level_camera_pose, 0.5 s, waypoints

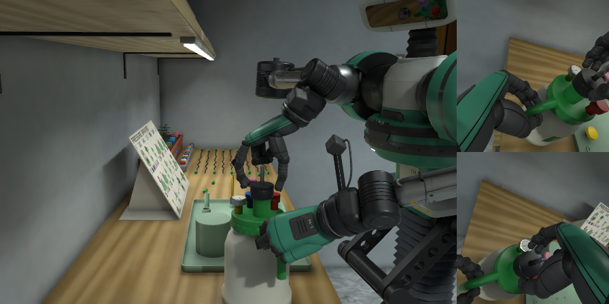R 65 215 763, 0 100 0, -92 0 40, 51, tips 15 14 124, 23 80 126, 6 80 125, -10 40 63, -21 40 57. L 93 295 691, -5 58 81, 97 -17 18, 10, tips 15 -34 124, 23 -60 125, 5 -60 124, -10 -43 55, -22 -42 50. Base. Camera 474, 0 20 98, 100 -1 0
R516554441500600500408500540051t500500500i500500500m500500500r500500500l500500500 L523574423495558581597483518010t500500500i500500500m500500500r500500500l500500500 B500500500

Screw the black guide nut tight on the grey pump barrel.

R516551440502600501407502464051m500500501r500500503l500500502 L523574423495558581597483518000t505470487i497517493m500513493r500501501l501500500
